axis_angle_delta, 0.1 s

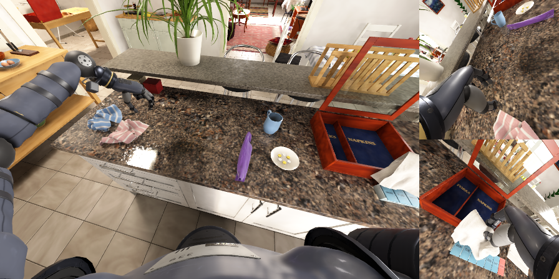R 253 -704 174, 0 0 -100, 94 -34 -1, 0, tips 16 40 123, 24 55 125, 6 55 124, -10 43 56, -22 42 51. L 626 230 161, 1 -2 -100, -32 95 -2, 44, tips 15 -17 124, 23 -76 125, 6 -77 125, -10 -40 66, -22 -39 59. Base. Head -6 52. Camera 124 -8 545, 62 -6 -78, -10 -100 0

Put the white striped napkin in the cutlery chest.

right position: 3.0 -1.2 -1.2; rotation: -0.97 0.07 -0.23 0.3; thumb: 0.2 1.3 -0.5; index: -0.2 -0.7 -0.3; middle: 0.0 -0.6 -0.3; ring: 0.0 0.0 0.0; little: 0.0 0.0 0.0
left position: 0.1 0.0 -0.1; gripper: 4.4; thumb: 0.0 0.1 0.0; index: 0.0 0.0 0.0; middle: 0.0 0.1 0.0; little: 0.0 0.0 0.0
base: 0.0 0.0 0.0
